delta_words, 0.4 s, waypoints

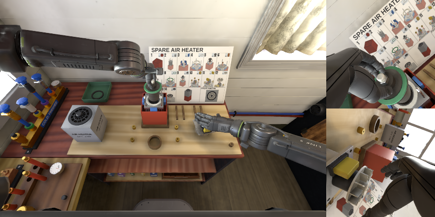R 190 503 335, -19 43 88, -98 -1 -21, 81, tips 13 -10 103, 18 89 104, 3 89 106, -10 90 102, -24 88 86. L -44 380 412, 12 99 0, -13 2 -99, 22, tips 14 -23 104, 19 -58 105, 5 -57 104, -9 -36 47, -18 -35 43. Base. Head 0 53. Camera 1432, 0 80 60, 100 0 0

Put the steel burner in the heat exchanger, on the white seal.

R right 0t500500500i499500500m500500500r500500500l501500501 L down 4 away 2 tipaway 0 close 15t502473489i498517495m500511496r500500500l500500500
